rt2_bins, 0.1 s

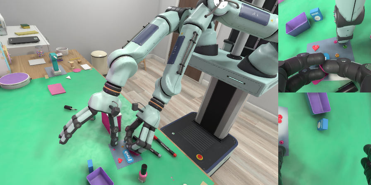R 911 20 65, 51 14 -85, 85 -23 47, 152, tips 0 -92 177, 15 90 178, -15 90 178. L 797 90 16, 70 14 -70, -15 -93 -33, 0, tips 0 8 155, 15 -8 157, -15 -10 158. Camera 1025 394 515, -53 -65 -55, -80 59 8

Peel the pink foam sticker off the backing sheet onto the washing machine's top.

0 128 128 128 128 128 128 0 128 128 128 128 128 128 128 128 128 128 128 128 128 128 128 255 128 126 127 128 129 127 128 130 127
